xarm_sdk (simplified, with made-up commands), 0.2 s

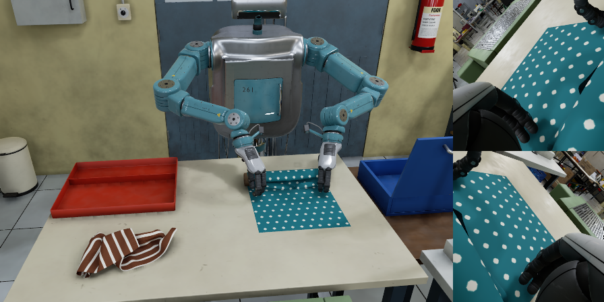R 611 -78 22, 0 0 -100, 95 31 0, 26, tips 15 26 124, 21 68 125, 4 66 125. L 610 140 21, 0 0 -100, -95 31 0, 27, tips 15 -26 124, 21 -69 125, 4 -67 125. Base. Camera 1624 -237 685, -89 6 -46, 8 100 -2
right.set_servo_cartesian([610.6, -78.0, 22.3, 179.9, 0.1, 107.9])
right.set_gripper_position(231)
right.move_thumb(15.1, 26.2, 124.4)
right.move_index(20.8, 68.3, 125.2)
right.move_middle(3.8, 66.3, 125.1)
left.set_servo_cartesian([609.8, 139.9, 21.2, 180.0, 0.0, -108.2])
left.set_gripper_position(237)
left.move_thumb(15.4, -26.0, 124.4)
left.move_index(20.8, -68.5, 125.1)
left.move_middle(4.0, -66.9, 125.2)
base.move(0.0, 0.0, 0.0)

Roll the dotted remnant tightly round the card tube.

right.set_servo_cartesian([614.6, -77.3, 24.3, 179.9, 0.0, 107.9])
right.set_gripper_position(236)
right.move_thumb(15.1, 25.0, 124.5)
right.move_index(20.9, 67.1, 125.2)
right.move_middle(3.8, 67.8, 125.3)
left.set_servo_cartesian([613.8, 139.5, 24.2, 180.1, 0.0, -108.3])
left.set_gripper_position(240)
left.move_thumb(15.4, -25.9, 124.0)
left.move_index(21.4, -68.3, 124.6)
left.move_middle(3.8, -68.7, 125.5)
